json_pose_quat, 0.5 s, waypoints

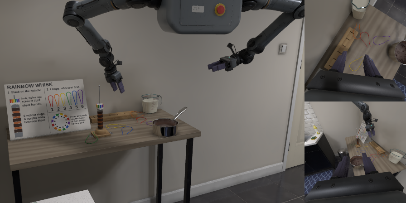R 288 -249 362, 7 96 -29, 100 -5 7, 43. L 528 228 209, 24 -36 -90, -86 -50 -3, 52. Base. Camera -1199 576 617, 92 -30 -26, -30 -95 2
{"right": {"position": [0.288, -0.249, 0.362], "rotation": [0.391, -0.568, -0.566, -0.451], "gripper": 0.043}, "left": {"position": [0.528, 0.228, 0.209], "rotation": [0.098, 0.843, -0.489, 0.202], "gripper": 0.052}, "base": [0.000, 0.000, 0.000]}

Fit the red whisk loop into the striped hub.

{"right": {"position": [0.288, -0.250, 0.362], "rotation": [0.386, -0.573, -0.568, -0.447]}, "left": {"position": [0.515, 0.109, 0.217], "rotation": [0.052, 0.921, -0.310, 0.231]}}
